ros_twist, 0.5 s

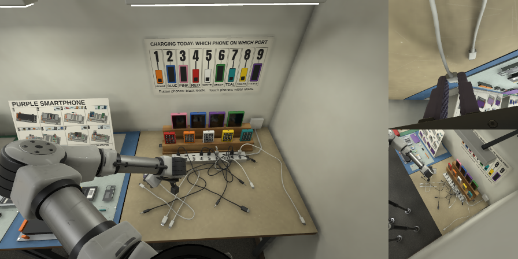R 686 169 49, 36 58 -73, -86 52 -1, 15. Base. Head -3 44. Camera 252 -4 723, 72 -3 -69, -5 -100 0

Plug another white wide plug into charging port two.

twist: {linear: {x: 0.023, y: -0.071, z: 0.161}, angular: {x: -0.73, y: 0.19, z: 1.00}}
gripper: {position: 0.000}
cmd_vel: {linear: {x: 0.000, y: 0.000}, angular: {z: 0.000}}
head: {pan: 0.00, tilt: 0.00}
